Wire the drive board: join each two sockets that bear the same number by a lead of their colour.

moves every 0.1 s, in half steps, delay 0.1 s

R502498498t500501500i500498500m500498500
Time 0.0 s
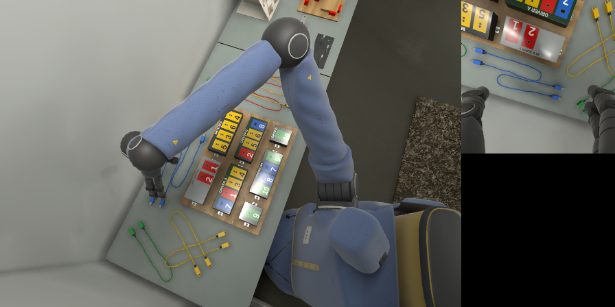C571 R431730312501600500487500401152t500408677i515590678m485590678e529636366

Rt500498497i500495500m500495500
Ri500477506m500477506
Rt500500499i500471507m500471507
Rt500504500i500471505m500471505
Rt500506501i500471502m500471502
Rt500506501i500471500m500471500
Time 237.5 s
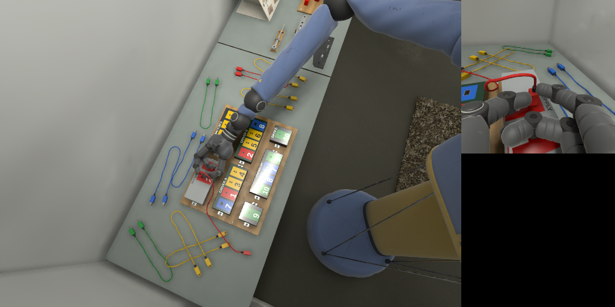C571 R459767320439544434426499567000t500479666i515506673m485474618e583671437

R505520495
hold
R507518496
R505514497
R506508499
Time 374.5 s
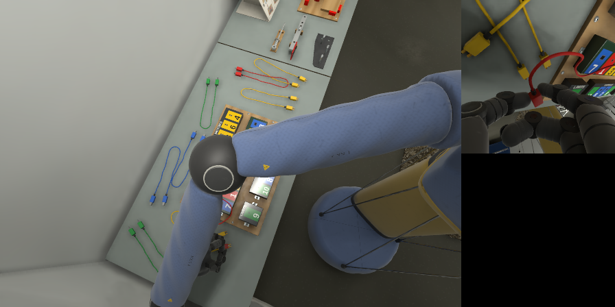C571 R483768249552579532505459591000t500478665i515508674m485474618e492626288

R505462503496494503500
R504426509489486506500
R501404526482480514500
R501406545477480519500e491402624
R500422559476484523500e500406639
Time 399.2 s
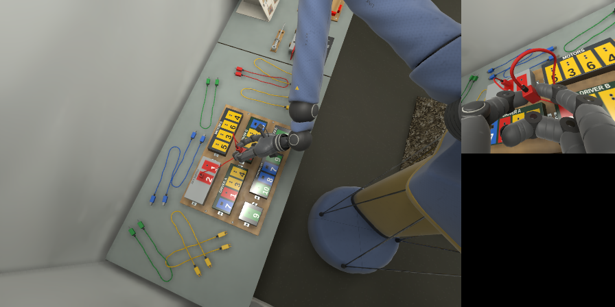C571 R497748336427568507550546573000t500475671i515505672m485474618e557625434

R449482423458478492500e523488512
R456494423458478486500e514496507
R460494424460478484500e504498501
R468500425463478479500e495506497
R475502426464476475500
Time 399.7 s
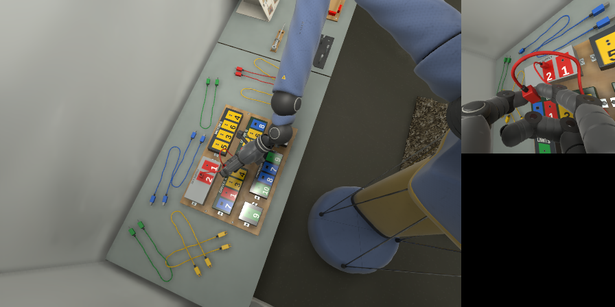C571 R486744315435570470544566561000t500475671i515505672m485474618e560623436

R479500427468476472500
R485504427471476469500
R489506427477476466500
R493508426484474462500
R495508427490474461500
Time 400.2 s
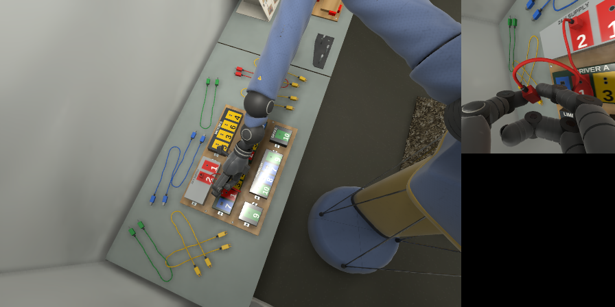C571 R482746295463572441551569552000t500475671i515505672m485474618e553626432

R498508431498472462500
R501508434507472464500
R503508436516472466500
R504508442522472469500
R505510444527472472500
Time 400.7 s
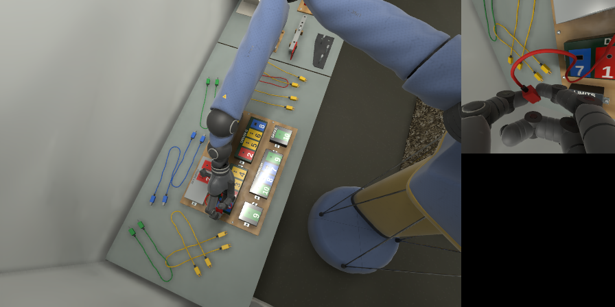C571 R482749278502578438557550566000t500475671i515505672m485474618e533633416

R505512446532474475500
R507514443534476475500
R507518443534480475500
R505524446534484477500
R506530448534486479500
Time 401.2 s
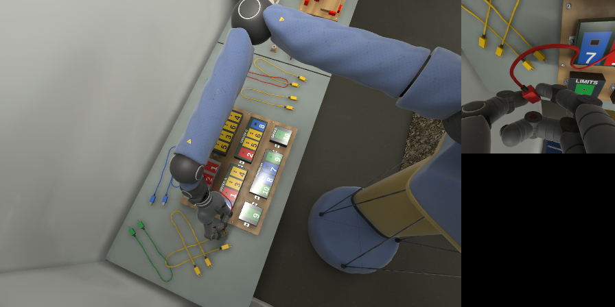C571 R484753265533587463549518586000t500475671i515505672m485474618e509639385

R506540450536490478500e428516337
R508552451536494478500e439520329
R506560458535498483500e452516336
R506564468530502486500e464504352
R505564485521502492500e477502386
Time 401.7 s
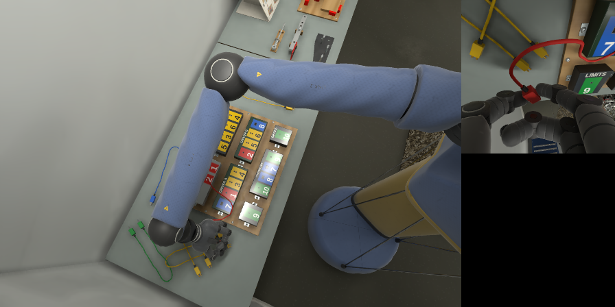C571 R485764253551585492543483589000t500475671i515505672m485474618e493643346

R501544494510500498500e488494429
R502524502504500501500e494494462
R505512503
R502496500
hold
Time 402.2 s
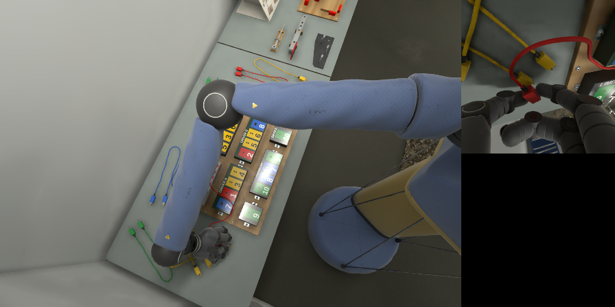C571 R486775251555584500543472586000t500475671i515505672m485474618e490642330

R505498497e500498488
R518494486500510502500
R535490470500522502500
R544492465498532502500
R545492460498538502500
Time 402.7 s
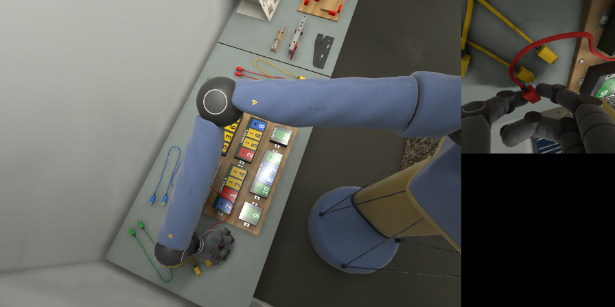C571 R489775248554584497549472582000t500475671i515505672m485474618e491643333

R545498462498542500500
R543504461498540498500
R536514466498532498500
R529522474498524498500
R517524484
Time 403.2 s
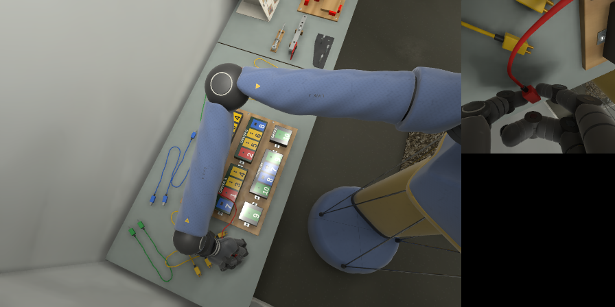C571 R500776238550584479573472563000t500475671i515505672m485474618e494649346

R509522494
R504512499498502500500
hold
hold
hold
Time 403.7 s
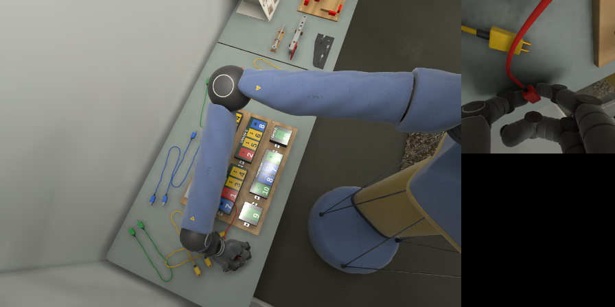C571 R502781237549584475576473558000t500475671i515505672m485474618e495653347

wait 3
R502496500
hold
hold
Rt500498500i500505503
Ri500515505
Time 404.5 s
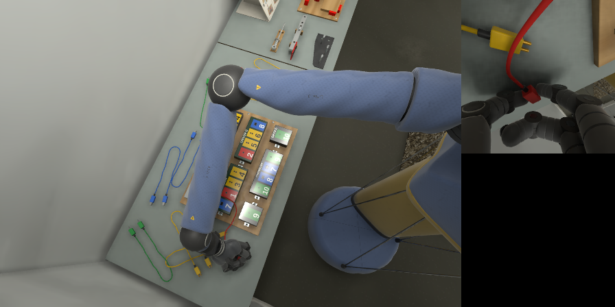C571 R502781237549584475576473558000t500475671i515505672m485474618e495653347

Rt500499498i500517506
Rt500501497i500517505
Rt500504497i500506502
Ri500499500
Ri500496499
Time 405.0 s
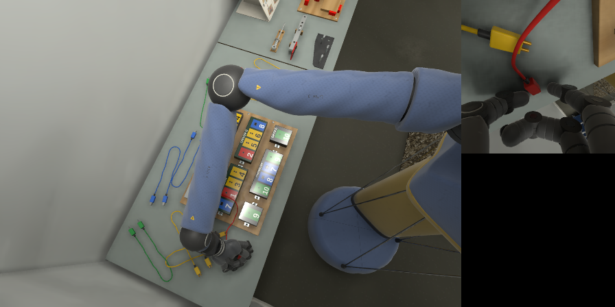C571 R502781237549584475576473558001t500476668i515523679m485474618e495653347

Ri500496499
hold
hold
R500482500502498500500t500501499e498486488
R500464500504494499500
R496446499507486496500
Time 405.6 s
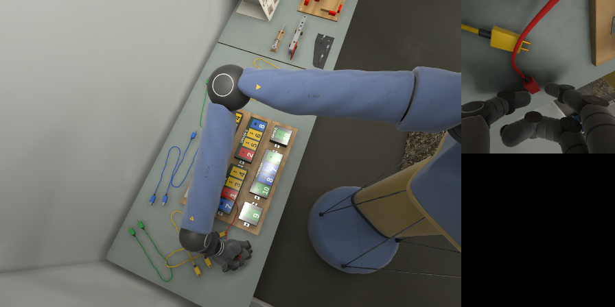C571 R501779237549584476576472559000t500478668i515519678m485474618e495652347

R496442501511478492500t500501499
R490438502513476491500t500501499
R490440502514474489500
R491448504513480491500e482452422
R495456503509486494500e485448438
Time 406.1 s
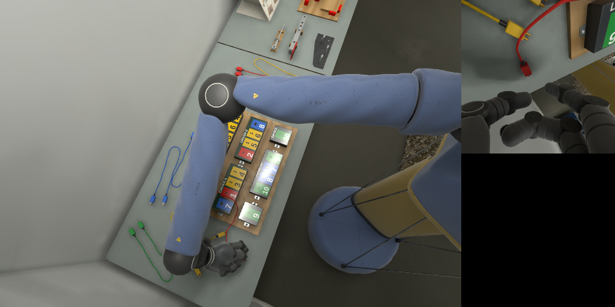C571 R499765237557582493562462569000t500479666i515519678m485474618e491643334

R499472504e492464461
Re498490478
hold
hold
hold
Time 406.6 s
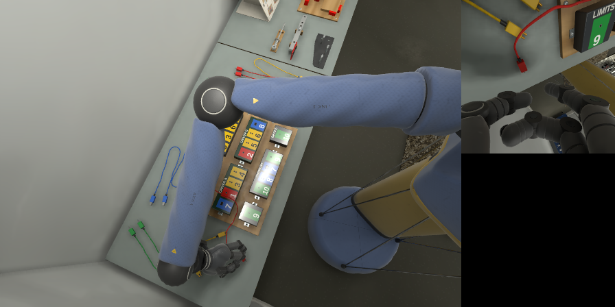C571 R498760238559581498558459570000t500479666i515519678m485474618e490635327

hold
R500522500e499510476
R496548501
R494558501500500500500
R495552503500500500500
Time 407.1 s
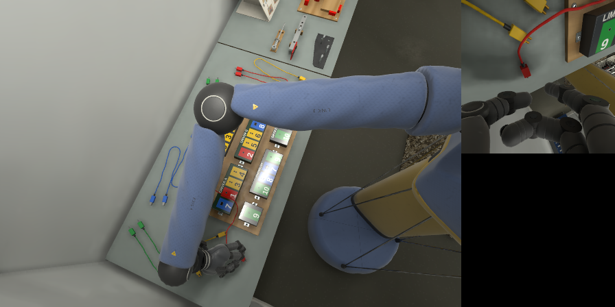C571 R497767238559581498558459570000t500479666i515519678m485474618e490637324

R494536501
R498528502
R502514500
hold
hold
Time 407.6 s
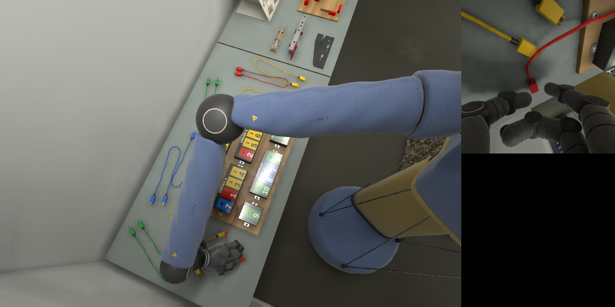C571 R496776239559580498558459570000t500479666i515519678m485474618e491643320

R502496500
R502498500e501498484
R506508499
R509516496500502500500
R512522498
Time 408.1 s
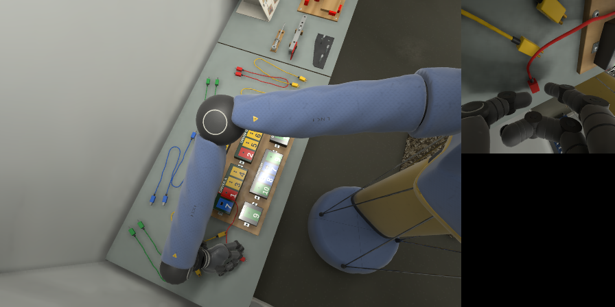C571 R496777238559580498558459570000t500479666i515519678m485474618e491642319

R507514496
R506512499
R507508503
R505504505
hold
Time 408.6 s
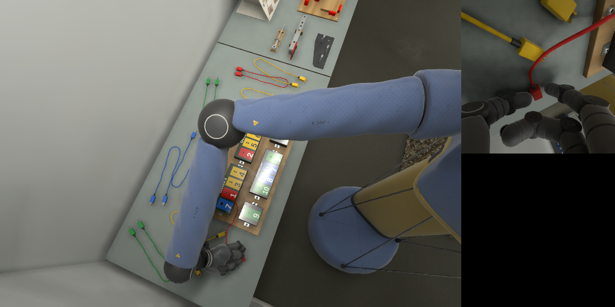C571 R497781238559580498558459570000t500479666i515519678m485474618e492645319

R504498501
hold
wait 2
Ri500495499
hold
Ri500495498
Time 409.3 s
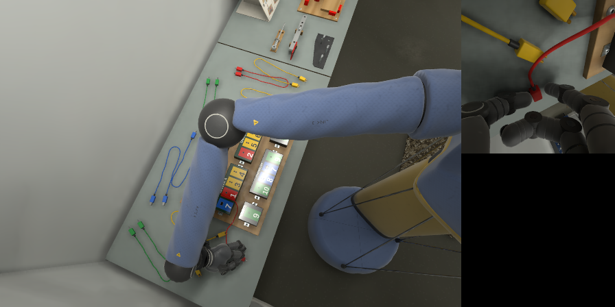C571 R498781238559580498559459570000t500479666i515518678m485474618e492646319

Ri500495498
Ri500495498
hold
Ri500496498
Rt500501499i500496498
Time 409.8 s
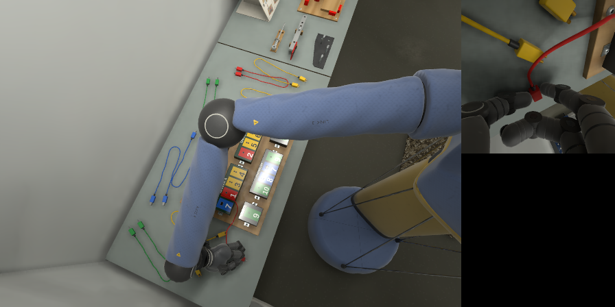C571 R498781239559580498559459570000t500479666i515511676m485474618e492646319

Ri500496498
hold
hold
R502482502498494500500t500502499
R500464502496488499500
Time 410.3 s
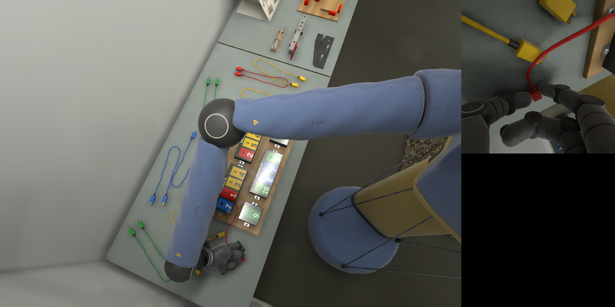C571 R498781239559580498559459570000t500479666i515510675m485474618e492646319

R493452506494476499500
R484454511495464497500
R475464517497456495500e493456404
R468478523501456494500e496452380
R459488531503458495500e503466373
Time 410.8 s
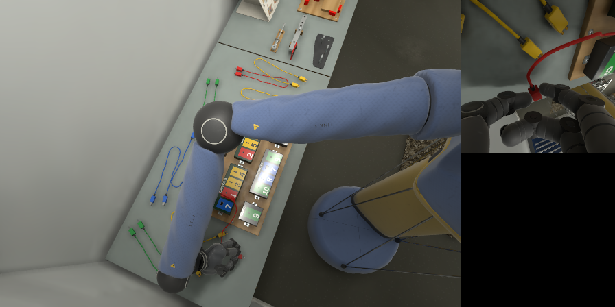C571 R494772241561579508539461583000t500479666i515510675m485474618e490637310

R455498532505464495500e512492379
R467510527505478497500e513510405
R481520518506490499500e514524438
R492510510
R501504504502498502500
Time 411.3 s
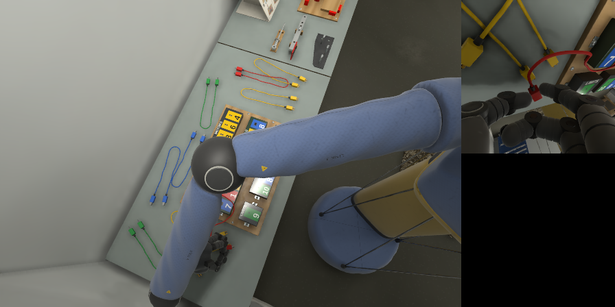C571 R484773248560576525517458589000t500479666i515510675m485474618e492633289

hold
hold
R504498499
hold
R504498501
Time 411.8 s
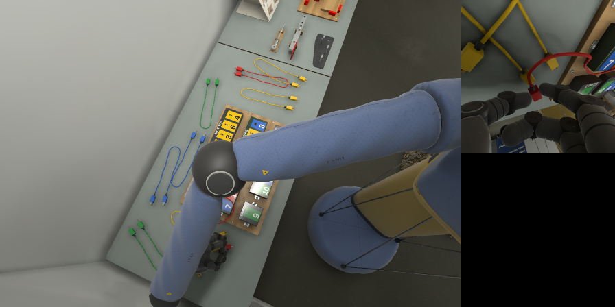C571 R484774248559576526516457589000t500479666i515510675m485474618e492634287

R504498501
R504498501
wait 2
R504502501
R502508502500500498500e512520467
R502512502e512526461
